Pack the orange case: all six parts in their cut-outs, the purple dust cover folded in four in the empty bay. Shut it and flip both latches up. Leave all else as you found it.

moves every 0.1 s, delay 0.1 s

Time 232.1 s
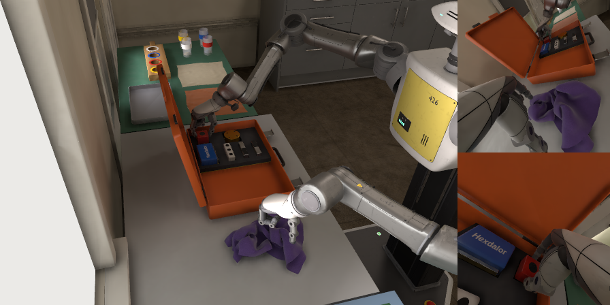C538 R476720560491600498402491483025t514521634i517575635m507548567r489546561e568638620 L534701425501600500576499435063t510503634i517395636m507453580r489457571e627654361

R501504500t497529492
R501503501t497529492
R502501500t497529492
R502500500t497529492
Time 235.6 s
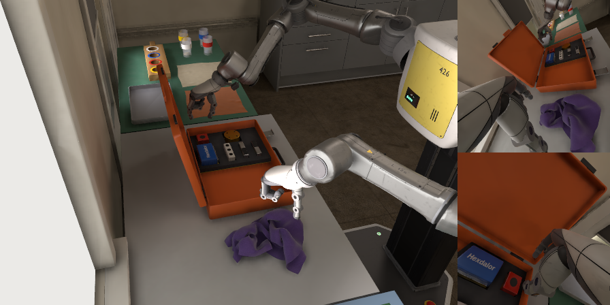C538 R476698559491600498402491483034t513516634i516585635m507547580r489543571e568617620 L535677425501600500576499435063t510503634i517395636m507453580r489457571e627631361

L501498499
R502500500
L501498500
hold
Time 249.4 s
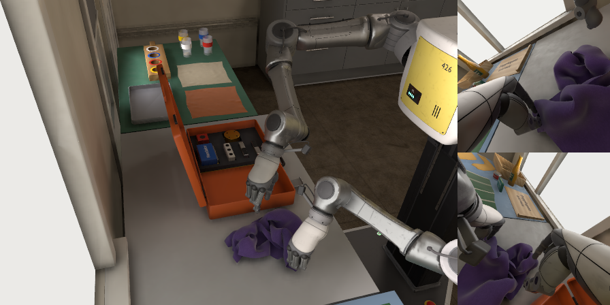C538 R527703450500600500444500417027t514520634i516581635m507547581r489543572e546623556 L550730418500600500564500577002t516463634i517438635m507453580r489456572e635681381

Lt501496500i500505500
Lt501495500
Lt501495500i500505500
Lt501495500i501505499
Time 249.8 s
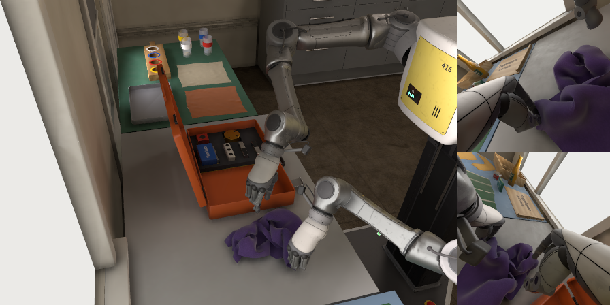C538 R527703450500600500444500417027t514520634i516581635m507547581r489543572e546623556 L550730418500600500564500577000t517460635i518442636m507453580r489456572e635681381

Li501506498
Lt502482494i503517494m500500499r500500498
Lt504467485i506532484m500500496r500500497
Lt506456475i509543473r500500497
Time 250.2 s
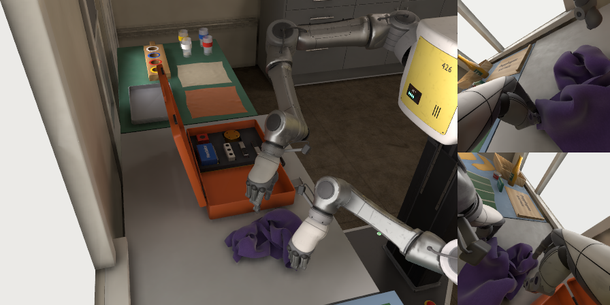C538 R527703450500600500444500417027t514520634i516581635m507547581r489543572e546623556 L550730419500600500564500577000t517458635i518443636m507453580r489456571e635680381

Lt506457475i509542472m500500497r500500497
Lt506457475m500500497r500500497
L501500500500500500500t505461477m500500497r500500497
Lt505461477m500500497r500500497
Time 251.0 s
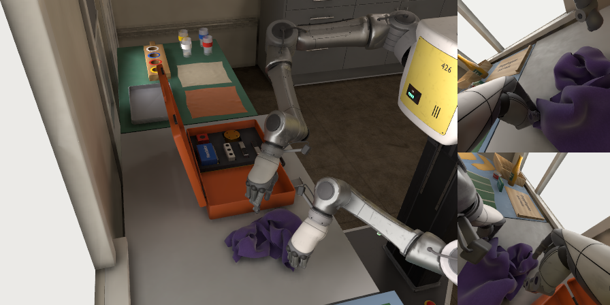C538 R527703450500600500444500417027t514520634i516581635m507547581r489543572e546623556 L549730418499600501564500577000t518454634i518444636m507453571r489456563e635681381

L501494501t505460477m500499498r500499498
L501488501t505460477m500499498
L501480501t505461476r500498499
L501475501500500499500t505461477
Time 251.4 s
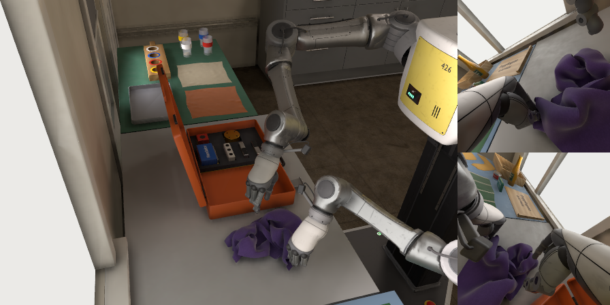C538 R527703450500600500444500417027t514520634i516581635m507547581r489543572e546623556 L549728418499600501564500577000t518454634i518443636m507452568r489455561e635680381

L500472501t505461477
L501473500t505461477e490489497
L501477500t505461477e491489497
L501482501499500499500t505461477
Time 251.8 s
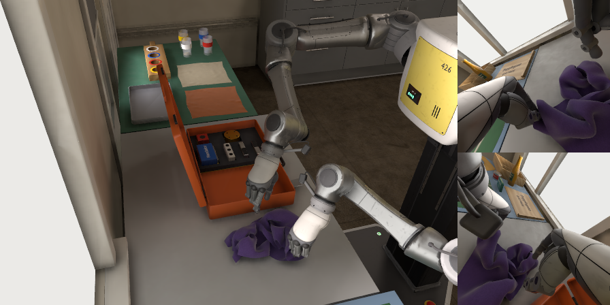C538 R527703450500600500444500417027t514520634i516581635m507547581r489543572e546623556 L549719419500600501564500577000t518453634i518443636m507452568r489453560e633677379

L501490501t505461477
Lt505461477
L500498501t505461477
Lt505461477
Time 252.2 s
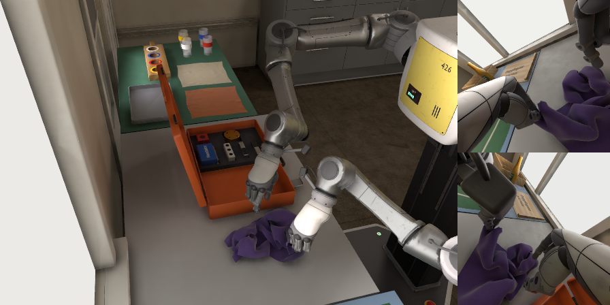C538 R527703450500600500444500417027t514520634i516581635m507547581r489543572e546623556 L550713418500600500564500577000t518454634i518443636m507452568r489453560e631675378

Lt505461477
Lt505461477
L501498500500501500500t505461477
L502495498500503500500t505461477
L504490495500506500500t505461477
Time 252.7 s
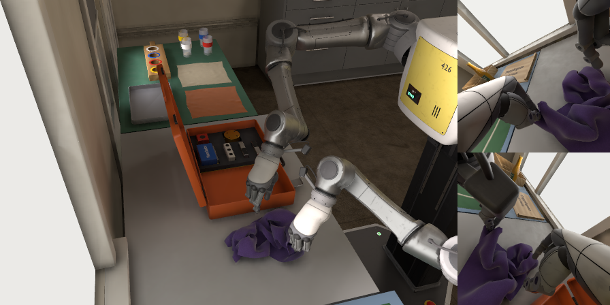C538 R527703450500600500444500417027t514520634i516581635m507547581r489543572e546623556 L549712418501600500564500576000t518454634i518443636m507452568r489453560e631674378

L507484491500510500500t505461477
L508479487500513501500t505461477
L508477485500514500500t505461477
L508477484501514500500t505461477
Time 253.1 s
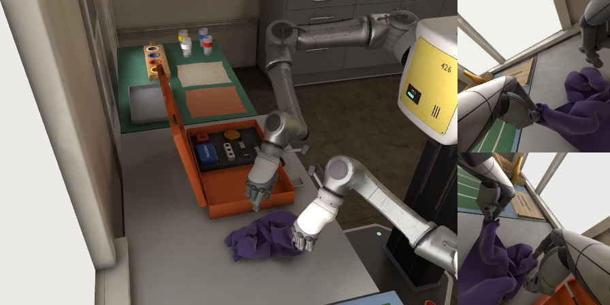C538 R527703450500600500444500417027t514520634i516581635m507547581r489543572e546623556 L551708415500600500572500569000t518454634i518444636m507452568r489453560e636669372

L509476485501515500500t505461476
L509476486500515500500t505461477e520472478
L509477486500514500500t505461477e519471480
L507481488500512500500t505461477e517477485
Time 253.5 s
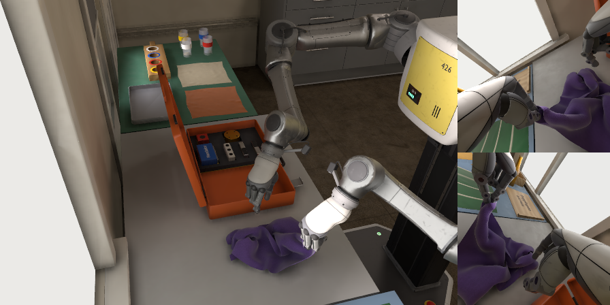C538 R527703450500600500444500417027t514520634i516581635m507547581r489543572e546623556 L555697408500600500587500550000t518454634i518444636m507452568r489453560e644659362

L505486492500508500500t505461477e512483490
L503491496501505500500t505461477
Lt505461477
Lt505461477
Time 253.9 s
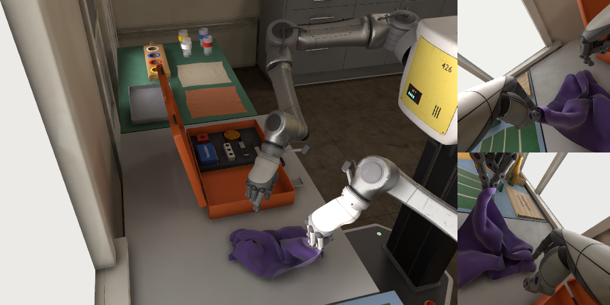C538 R527703450500600500444500417027t514520634i516581635m507547581r489543572e546623556 L557691403500600500593500538000t518454634i518443636m507452568r489453560e650650357

Lt505461477
Lt505461477
Lt505461477
Lt505461477
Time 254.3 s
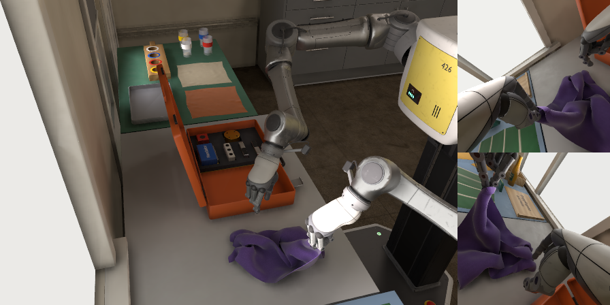C538 R527703450500600500444500417027t514520634i516581635m507547581r489543572e546623556 L557691403500600500593500538000t518454634i518443636m507452568r489453560e650650357

Lt505461477
Lt505461477
Rt500502500 Lt505461477
R506500500500499500500t501505500i500496500 Lt505461477
R514502498500498500500 Lt505461477
R525506494500497500500t501504500i500496500 Lt505461477
R535509491500496500500t501503500i500496500 Lt505461477
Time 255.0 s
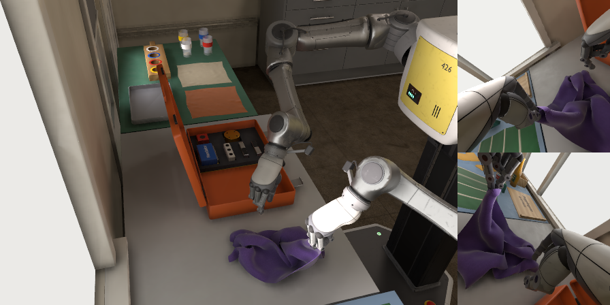C538 R530704449500600500446500416022t514525634i516578635m507547580r489543572e546624556 L557691403500600500593500538000t518454634i518443636m507452568r489453560e650650357

R541511489500495500500t501503500i500496500 Lt505461477
R542514489500494500500i500496500e503517487 Lt505461477
R537522490t501507499i501493499m500500499r500500499e504521487 Lt505461477
R529528491499498500500t500499500i499500500m500501500r500500499 Lt505461477
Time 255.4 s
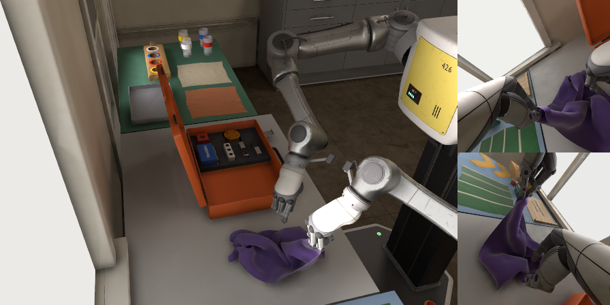C538 R547710444499600500452500412016t515528634i517574635m507547580r489543572e547630552 L557691403500600500593500538000t518454634i518443636m507452568r489453560e650650357

R519528494t500502500i500497500 Lt505461477
R510523497t501514496i502486496m500500498r500500498 Lt505461477
R505519500t499500500i500499500m499500500r500500501 Lt505461477
R502516501i499504501 Lt505461477
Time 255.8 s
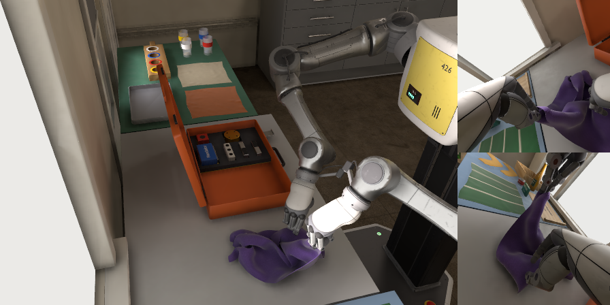C538 R554721441500600500453499412003t516536632i518564633m507547579r489543570e550641548 L557691403500600500593500538000t518454634i518443636m507452568r489453560e650650357

R501515501m500500501 Lt505461477
R501515501t499496501 Lt505461477
R501514501e503507496 Lt505461477
R501512501e503506496 Lt505461477
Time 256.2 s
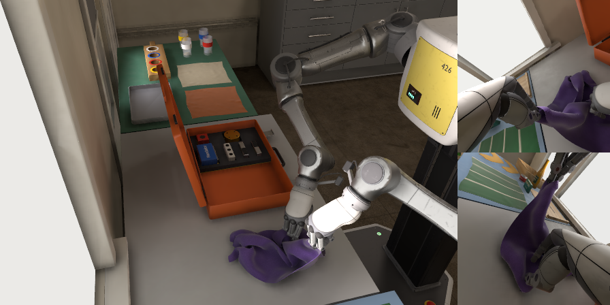C538 R554727441500600500453499412014t515529634i516572635m507547580r489543572e551647547 L557691403500600500593500538000t518454634i518443636m507452568r489453560e650650357

R500506501e502505498 Lt505461477
R501502502500500500500e501503499 Lt505461477
Rt500502500i500497500e501503499 Lt505461477
Rt500504501i500495500 Lt505461477
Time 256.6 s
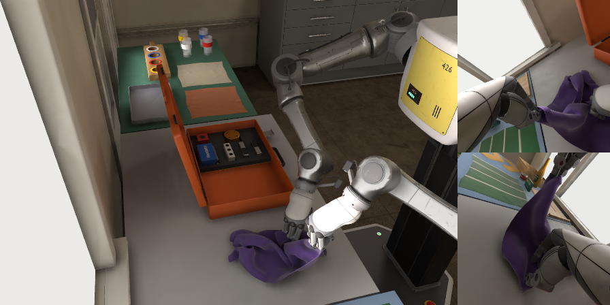C538 R554730441500600500453500412014t515529634i516572635m507547580r489543572e552648547 L557691403500600500593500538000t518454634i518443636m507452568r489453560e650650357

Ri500495500 Lt505461477
Rt501504500i501495500 Lt505461477
Rt501506500i500496500 Lt505461477
Rt502516495i502486495m500500499r500500498 Lt505461477
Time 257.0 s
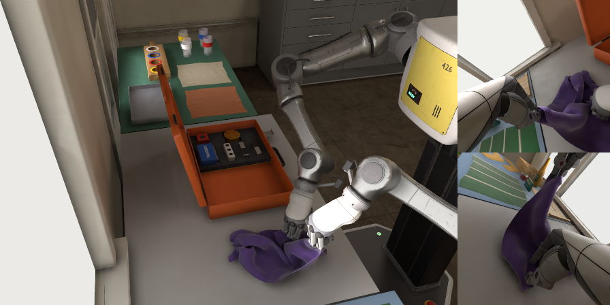C538 R554730442500600500453500412009t515531635i517567636m507547580r489543572e552648546 L557691403500600500593500538000t518454634i518443636m507452568r489453560e650650357

Rt504530489i505472488m500500497r500500497 Lt505461477
Rt504533485i506470484r500500497 Lt505461477
Rt503530484i506473484m500500497r500500497 Lt505461477
Rt503531484i506473484m500500497r500500497 Lt505461477
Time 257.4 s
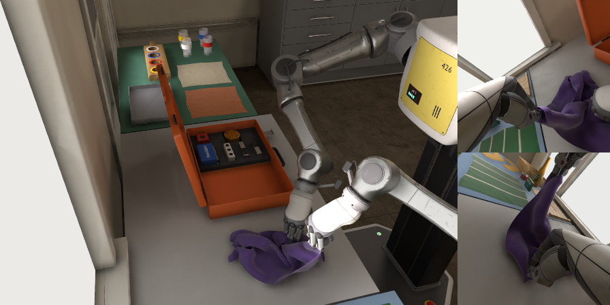C538 R554731441500600500453500412000t518544631i519554632m507547577r489543569e552649546 L557691403500600501593500538000t518454634i518443636m507452568r489453560e650650357

R501499501t498493503i498508504m500500503r500500503 Lt505461477
Rt499496504i499506504 Lt505461477
Rt499498503i499504503 Lt505461477
Rt500500502i500499502 Lt505461477
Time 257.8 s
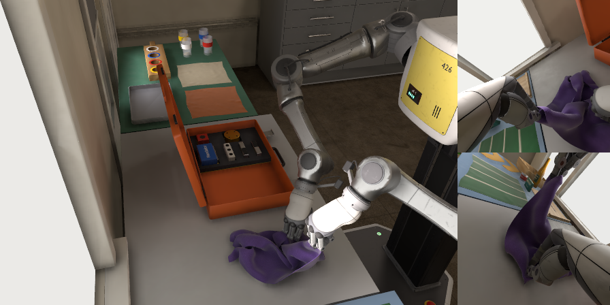C538 R554730441500600499453499412000t517544633i518558635m507547579r489543571e552649547 L557691403500600500593500538000t518454634i518443636m507452568r489453560e650650357

Rt500502501i500497501 Lt505461477
R500499501t501503501i501496500 Lt505461477
Rt501504500i501494498 Lt505461477
Rt501507499 Lt505461477
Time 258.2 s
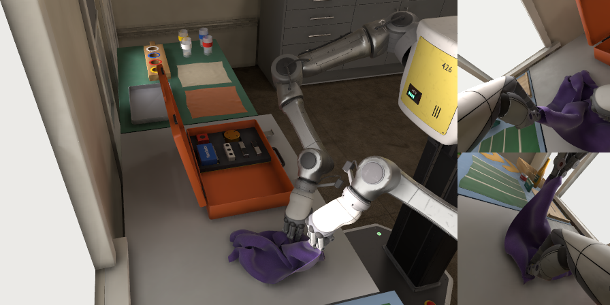C538 R554730441500600499453499412000t517544635i518557636m507547580r489543571e552648547 L557691403500600500593500538000t518454634i518443636m507452568r489453560e650650357

Rt503521491i504478491m500500498r500500498 Lt505461477
Rt504536481i507464480m500500496r500500497 Lt505461477
Rt506543474i510457473r500500497 Lt505461477
R501500501t506542475m500500497r500500497 Lt505461477
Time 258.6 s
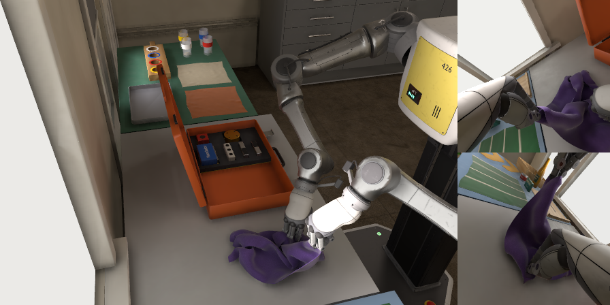C538 R554730441500600500453499412000t518546635i518556636m507547577r489543569e552648547 L557691403500600500593500538000t518454634i518443636m507452568r489453560e650650357

Rt506541475m500500497r500500497 Lt505461477
Rt506540476m500500497r500500497 Lt505461477
Rt506540476m500500497r500500497 Lt505461477
Rt506540476m500500497r500501497 Lt505461477
R501496501t506540476m500500497r500501497 Lt505461477
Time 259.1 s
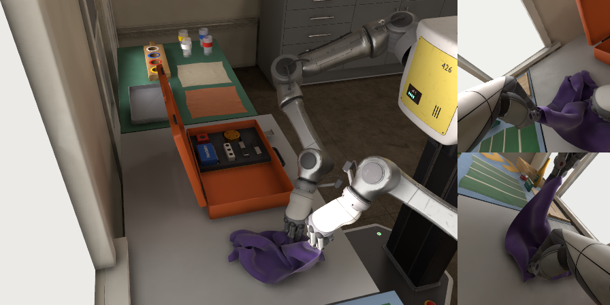C538 R554730441500600500453499412000t518547634i518556636m507547573r489544565e552648547 L557691403500600500593500538000t518454634i518443636m507452568r489453560e650650357

R501490501t506540476m500500497r500501497 Lt505461477
R500481502t506540476m500501497r500501498 Lt505461477
R500473503t506540476 Lt505461477
R500467505500502500500t506540476r500502499e493475504 Lt505461477
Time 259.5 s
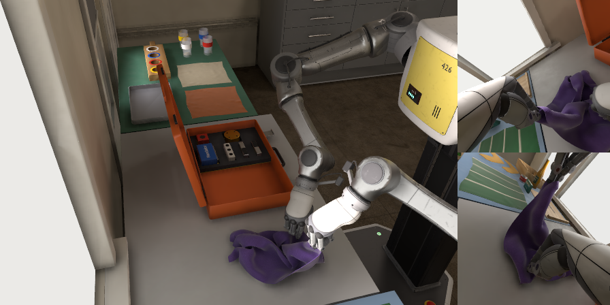C538 R554726441500600499453499412000t518547634i518556636m507548569r489545561e551646547 L557691403500600501593500538000t518454634i518443636m507452568r489453560e650650357

R499465509500504500500t506540476e493474505 Lt505461477
R497464514500506500500t506540476e493473510 Lt505461477
R497464519501508500500t502519492i504478491m500500501r500499501 Lt505461477
R496464520501510500500t503516493i503481492m500500499r499500500 Lt505461477
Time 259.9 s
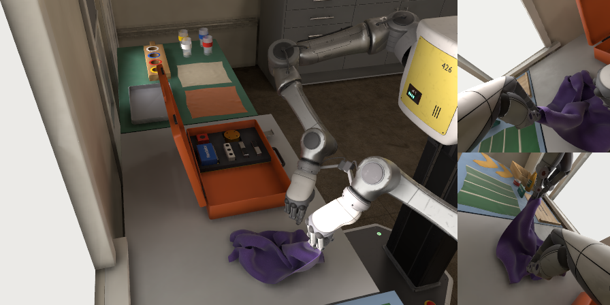C538 R553712445499600499448499414000t518547634i518556636m507548568r489547560e548636551 L557691403500600501593499538000t518454634i518443636m507452568r489453560e650650357

R497467520500510499500t502510495i502487495m500501497r500501498 Lt505461477
R498474516500507499500t500499499i499502500m500501498r500501499 Lt505461477
R498482511501505500500t500500499m500499505r500498504 Lt505461477
R499490506t501505498i501497499m500499505r500498504 Lt505461477
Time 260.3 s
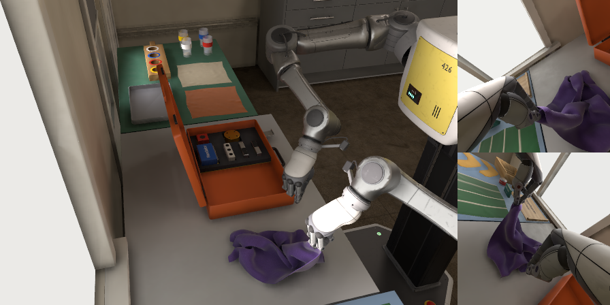C538 R552699452500600499438499422000t517544634i519556636m507549566r489547559e546627558 L557691403500600501593500538000t518454634i518443636m507452568r489453560e650650357

Rt501506498i501494498m500499505r500499504 Lt505461477
R501499501t504520492i504480492 Lt505461477
Rt502511496i501489496m500500497r500501497 Lt505461477
Rt500503499i501497500m500500497r500501497 Lt505461477
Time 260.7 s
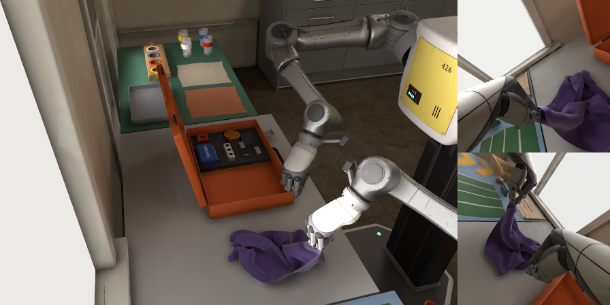C538 R551696454500600500436500423000t518544634i519556636m507548572r489545564e546625558 L557691403500600501593500538000t518454634i518443636m507452568r489453560e650650357

R502501500500502500500t500499499i501501500m500500499r500500499 Lt505461477
R503504498500504500500t498489500i499511501m500499505r500498505 Lt505461477
R505510494500508500500t497481500i498521501m500498508r500499506 Lt505461477
R508516490500512500500t497481500i498520500m500499508r500499506e503516478 Lt505461477
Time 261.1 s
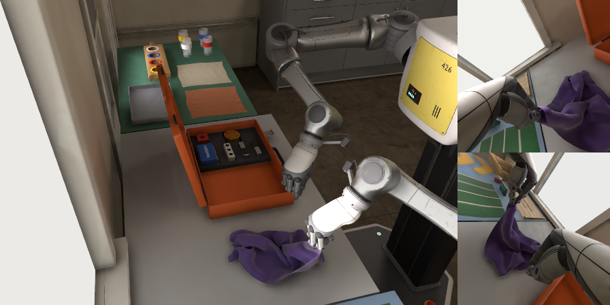C538 R552697453500600500434500425000t517542633i518558636m507548571r489545563e546626557 L557691403500600500593500538000t518454634i518443636m507452568r489453560e650650357

R510520488500515500500t498488500m500499504r500499506 Lt505461477
R511522487500517501500t499496500m500500502 Lt505461477
R511523487500516501500i500501500m500501502 Lt505461477
R510523488500514501500t500501500i500499500 Lt505461477
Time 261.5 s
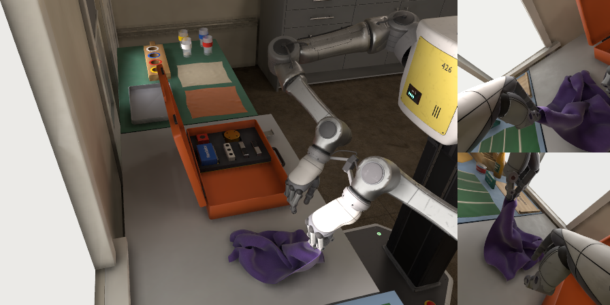C538 R555705448500600500420500440022t514524634i516578636m507546578r489544571e548635547 L557691403500600500593500538000t518454634i518443636m507452568r489453560e650650357

R510525489500510500500 Lt505461477
R509527489500507500500i500498500e511522480 Lt505461477
R507525492499504501500e509517485 Lt505461477
R504519496499502501500 Lt505461477
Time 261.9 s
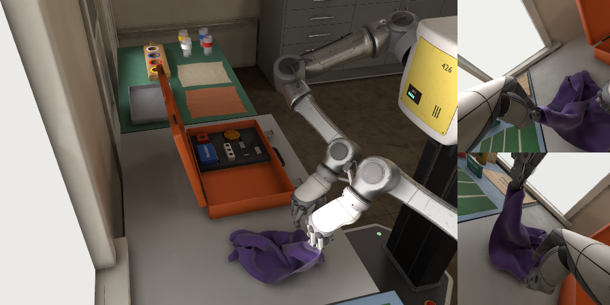C538 R559716442501600501411501454021t514525634i517577636m507547580r489543571e553646537 L557691403500600500593500538000t518454634i518443636m507452568r489453560e650650357

R503516499 Lt505461477
R501514500t500501501 Lt505461477
R501514501 Lt505461477
R501514501 Lt505461477
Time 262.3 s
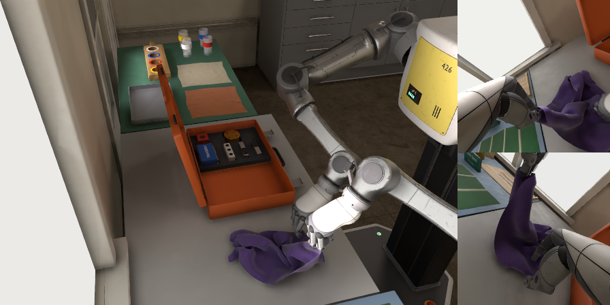C538 R560723441500600500410500456021t514525634i517576636m507547580r489543571e555651534 L557691403500600500593500538000t518454634i518443636m507452568r489453560e650650357

R501513501 Lt505461477
R501511501 Lt505461477
R501507501 Lt505461477
R501503502t500502500i499498500 Lt505461477
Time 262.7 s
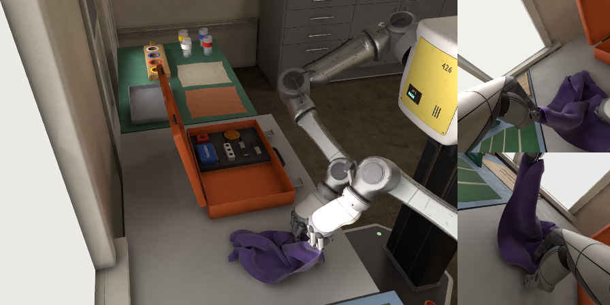C538 R560730441500600500410500456020t514526634i517576636m507547580r489543571e557655534 L557691403500600500593500538000t518454634i518443636m507452568r489453560e650650357

Rt501505500i500494500 Lt505461477
Rt501506500i500493500 Lt505461477
Rt501505500i501492500 Lt505461477
Rt501505500i501492499 Lt505461477
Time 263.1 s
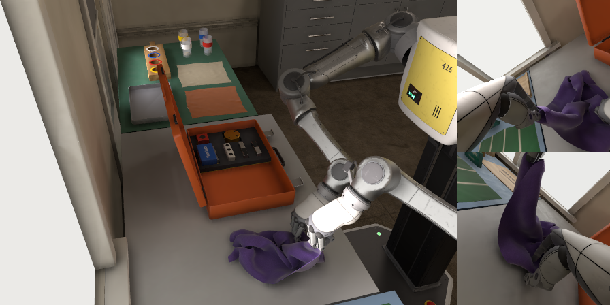C538 R560730440499600499410499455016t515529635i516575636m507547580r489543571e557655534 L557691403500600500593500538000t518454634i518443636m507452568r489453560e650650357

Rt501505500i501492499 Lt505461477
Ri501492500 Lt505461477
Rt501505500 Lt505461477
Rt501505500i501494500 Lt505461477
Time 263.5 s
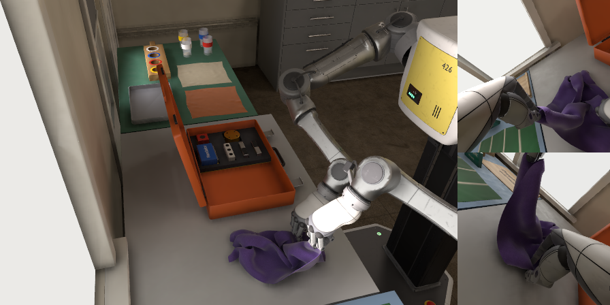C538 R560730441499600499410499456006t516535635i517566636m507547580r489543571e557655534 L557691403500600500593500538000t518454634i518443636m507452568r489453560e650650357

Rt501505500i500499499 Lt505461477
Rt501505500 Lt505461477
Rt501505500 Lt505461477
Rt501505500 Lt505461477
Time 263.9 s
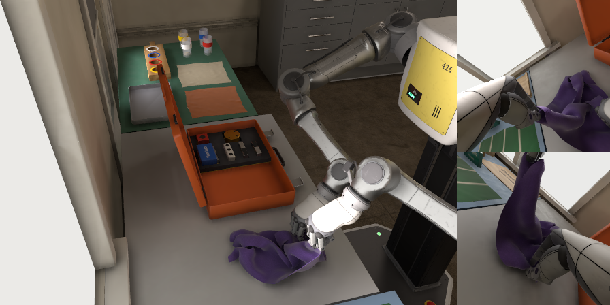C538 R560730441499600499410499456000t517540635i517564635m507547580r489543571e557655534 L557691403500600500593500538000t518454634i518443636m507452568r489453560e650650357

Rt501506500 Lt505461477
Rt501507499 Lt505461477
Rt501508499i500498500 Lt505461477
Rt502521491i503481493m500500498r500500498 Lt505461477
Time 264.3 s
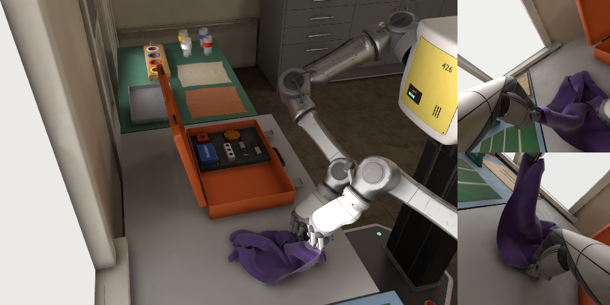C538 R560730441500600500411500455000t517544636i517564635m507547580r489543571e557655535 L557691403500600500593500538000t518454634i518443636m507452568r489453560e650650357

Rt504534482i506467484m500500496r500500497 Lt505461477
Rt506542474i509460476r500500497 Lt505461477
Rt506542475m500500497r500500497 Lt505461477
Rt506542475m500500497r500500497 Lt505461477
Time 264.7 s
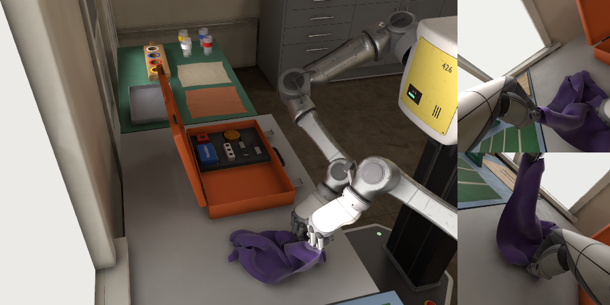C538 R560730441500600500410499455000t518547635i517562635m507547577r489544569e557655534 L557691403500600500593500538000t518454634i518443636m507452568r489453560e650650357

Rt506542475m500500497r500500497 Lt505461477
Rt506542475m500500497r500501497 Lt505461477
Rt506542475m500500497r500501497 Lt505461477
R500498501t506542475m500500497r500501497e499496498 Lt505461477
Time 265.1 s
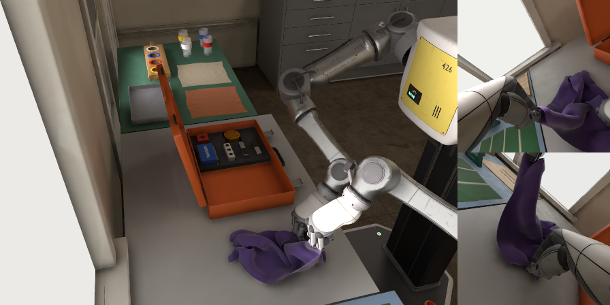C538 R560730441499600500410499456000t518547634i517562635m507548574r489544565e557655534 L557691403500600500593500538000t518454634i518443636m507452568r489453560e650650357

R500492501t506542475m500500497r500501497e497492498 Lt505461477
R500483501t506542475m500500497e496489499 Lt505461477
R501476502t506542475m500500497r500501498e495487500 Lt505461477
R501472502t506542475m500501498r500501499e494484500 Lt505461477
